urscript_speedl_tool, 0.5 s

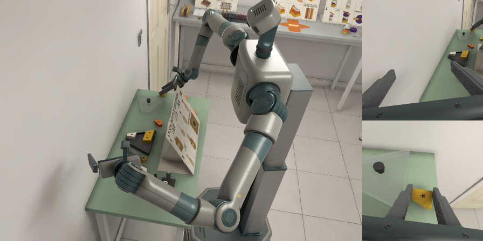R -60 1299 1713, -69 70 19, 27 0 96, 46. L -217 891 784, -41 48 78, 91 12 40, 128. Base. Camera 1350, 3 67 74, 100 -5 0

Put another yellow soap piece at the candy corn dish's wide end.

speedl(in_tool([0.014, -0.198, -0.020, -0.34, -0.64, 0.49]), a=5) # right
rq_move(176) # right
speedl(in_tool([-0.001, -0.001, 0.000, 0.00, 0.00, 0.00]), a=5) # left
rq_move(0) # left
set_base([0.000, 0.000, 0.000])
